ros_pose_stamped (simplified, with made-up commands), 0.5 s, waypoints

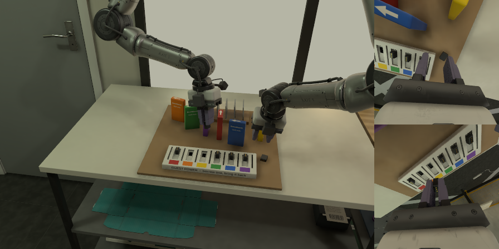R 142 -45 151, 17 24 -96, -7 97 23, 11. L 56 114 104, -18 -25 -95, -47 87 -14, 36. Base. Camera 887 405 692, -69 -49 -54, -57 82 -1
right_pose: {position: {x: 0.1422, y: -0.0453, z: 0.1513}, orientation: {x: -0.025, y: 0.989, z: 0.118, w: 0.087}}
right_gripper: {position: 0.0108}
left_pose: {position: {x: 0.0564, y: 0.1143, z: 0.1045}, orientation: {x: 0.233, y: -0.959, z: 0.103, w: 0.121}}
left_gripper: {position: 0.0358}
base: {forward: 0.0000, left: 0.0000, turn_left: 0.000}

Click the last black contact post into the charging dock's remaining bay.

right_pose: {position: {x: 0.1867, y: -0.0776, z: 0.1113}, orientation: {x: -0.212, y: 0.977, z: 0.001, w: 0.002}}
right_gripper: {position: 0.0000}
left_pose: {position: {x: 0.0366, y: 0.1321, z: 0.0505}, orientation: {x: 0.081, y: -0.997, z: 0.004, w: 0.002}}
base: {forward: 0.0000, left: 0.0001, turn_left: 0.000}
